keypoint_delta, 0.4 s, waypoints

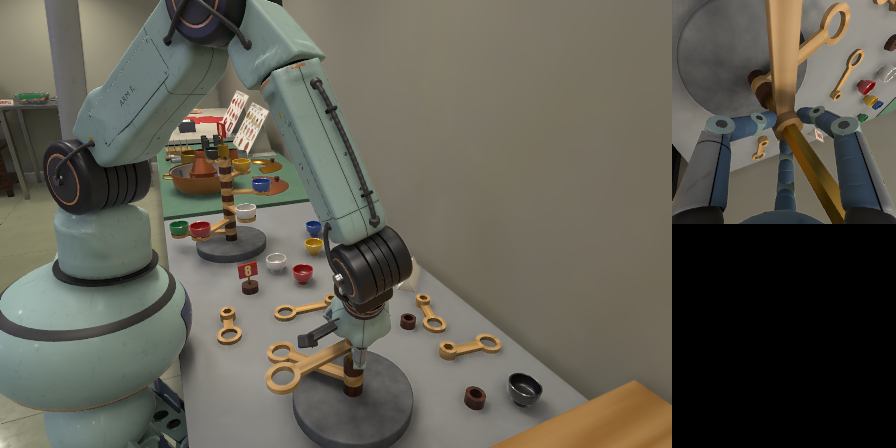R 43 444 534, -1 86 51, -2 -51 86, 28, tips 0 -18 143, 21 13 148, -19 15 147. Base. Camera 595, 1 40 92, 100 -2 0

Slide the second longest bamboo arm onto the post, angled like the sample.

R500539499500491515501506489t500503501i483489490m514486491
